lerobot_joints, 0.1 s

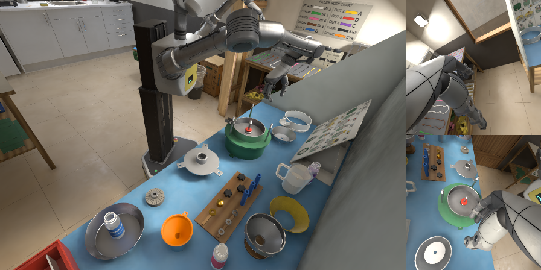R joints 119 47 -113 78 -51 97 12, 597 -143 1043, 28 8 -96, -82 -50 -28, 43, tips 14 20 134, 25 81 135, 6 78 135, -11 43 71. L joints -28 93 76 116 102 -98 25, 385 555 1197, 0 0 -100, -100 0 0, 104, tips 9 10 133, 25 -112 135, 7 -113 135, -11 -113 131. Torso joints 613. Base. Camera 473 -1026 1464, -18 74 -65, 95 29 7
{"right_j1.pos": 118.5, "right_j2.pos": 46.6, "right_j3.pos": -112.9, "right_j4.pos": 78.2, "right_j5.pos": -51.2, "right_j6.pos": 96.9, "right_j7.pos": 12.3, "right_grip.pos": 42, "right_thumb_x.pos": 13.6, "right_thumb_y.pos": 20.1, "right_thumb_z.pos": 133.8, "right_index_x.pos": 25.3, "right_index_y.pos": 81.2, "right_index_z.pos": 135.4, "right_middle_x.pos": 6.5, "right_middle_y.pos": 78.1, "right_middle_z.pos": 135.4, "right_ring_x.pos": -10.8, "right_ring_y.pos": 43.2, "right_ring_z.pos": 70.8, "left_j1.pos": -27.9, "left_j2.pos": 93.0, "left_j3.pos": 76.4, "left_j4.pos": 115.5, "left_j5.pos": 102.4, "left_j6.pos": -98.0, "left_j7.pos": 24.7, "left_grip.pos": 100, "left_thumb_x.pos": 8.8, "left_thumb_y.pos": 9.9, "left_thumb_z.pos": 133.1, "left_index_x.pos": 24.9, "left_index_y.pos": -112.4, "left_index_z.pos": 134.9, "left_middle_x.pos": 6.5, "left_middle_y.pos": -112.6, "left_middle_z.pos": 135.3, "left_ring_x.pos": -11.3, "left_ring_y.pos": -113.3, "left_ring_z.pos": 131.3, "t1.pos": 613.4, "forward.pos": 0.0, "left.pos": 0.0, "turn_left.pos": 0.0}

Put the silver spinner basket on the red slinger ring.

{"right_j1.pos": 116.8, "right_j2.pos": 43.0, "right_j3.pos": -112.7, "right_j4.pos": 73.6, "right_j5.pos": -47.8, "right_j6.pos": 91.1, "right_j7.pos": 25.0, "right_grip.pos": 33, "right_thumb_x.pos": 14.1, "right_thumb_y.pos": 25.1, "right_thumb_z.pos": 133.8, "right_index_x.pos": 25.3, "right_index_y.pos": 76.2, "right_index_z.pos": 135.3, "right_middle_x.pos": 6.5, "right_middle_y.pos": 74.6, "right_middle_z.pos": 135.4, "right_ring_x.pos": -10.8, "right_ring_y.pos": 43.3, "right_ring_z.pos": 70.4, "left_j1.pos": -27.9, "left_j2.pos": 93.0, "left_j3.pos": 76.4, "left_j4.pos": 115.5, "left_j5.pos": 102.4, "left_j6.pos": -98.0, "left_j7.pos": 24.7, "left_grip.pos": 100, "left_thumb_x.pos": 8.8, "left_thumb_y.pos": 9.9, "left_thumb_z.pos": 133.1, "left_index_x.pos": 24.9, "left_index_y.pos": -112.4, "left_index_z.pos": 134.9, "left_middle_x.pos": 6.5, "left_middle_y.pos": -112.6, "left_middle_z.pos": 135.3, "left_ring_x.pos": -11.3, "left_ring_y.pos": -113.3, "left_ring_z.pos": 131.3, "t1.pos": 613.3, "forward.pos": 0.0, "left.pos": -0.1, "turn_left.pos": 0.0}
